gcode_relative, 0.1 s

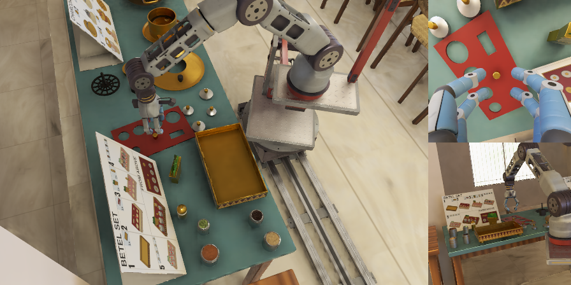R 637 -543 112, -1 8 -100, 98 17 0, 39, tips 18 -28 147, 18 26 147, -18 26 147, -18 -26 146. Base. Camera 1305 -248 1105, -53 -6 -84, -17 99 3

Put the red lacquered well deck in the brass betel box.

G91 G1 X0.6 Y-3.8 Z-6.1 A0.0 B0.0 C3.8 S44.9
